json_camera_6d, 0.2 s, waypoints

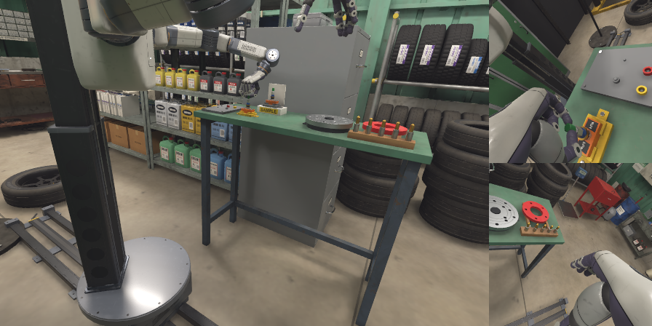R 185 -324 596, -5 93 38, 97 -4 22, 96, tips 15 -12 123, 21 106 124, 4 106 125, -13 107 122, -28 104 102. L 20 -319 1234, -5 93 37, 93 -9 36, 2, tips 18 -34 106, 18 -58 108, 7 -45 63, -10 -42 56, -22 -42 51. Base. Camera 1129, 5 -93 -38
{"right": {"position": [0.185, -0.324, 0.596], "rotation": [-0.220, -0.378, 0.899, 0.974, -0.035, 0.224], "gripper": 0.096, "thumb": [0.015, -0.012, 0.123], "index": [0.021, 0.106, 0.124], "middle": [0.004, 0.106, 0.125], "ring": [-0.013, 0.107, 0.122], "little": [-0.028, 0.104, 0.102]}, "left": {"position": [0.020, -0.319, 1.234], "rotation": [-0.371, -0.363, 0.855, 0.927, -0.093, 0.363], "gripper": 0.002, "thumb": [0.018, -0.034, 0.106], "index": [0.018, -0.058, 0.108], "middle": [0.007, -0.045, 0.063], "ring": [-0.010, -0.042, 0.056], "little": [-0.022, -0.042, 0.051]}, "base": [0.000, 0.000, 0.000]}

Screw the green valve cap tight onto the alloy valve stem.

{"right": {"position": [0.185, -0.324, 0.596], "rotation": [-0.220, -0.378, 0.899, 0.974, -0.035, 0.224], "gripper": 0.096, "thumb": [0.015, -0.012, 0.123], "index": [0.021, 0.106, 0.124], "middle": [0.004, 0.106, 0.125], "ring": [-0.013, 0.107, 0.122], "little": [-0.028, 0.104, 0.102]}, "left": {"position": [0.021, -0.319, 1.234], "rotation": [-0.436, -0.356, 0.827, 0.899, -0.119, 0.423], "gripper": 0.007, "thumb": [0.018, -0.030, 0.106], "index": [0.018, -0.062, 0.108], "middle": [0.007, -0.044, 0.063], "ring": [-0.010, -0.042, 0.056], "little": [-0.021, -0.041, 0.052]}, "base": [0.000, 0.000, 0.000]}
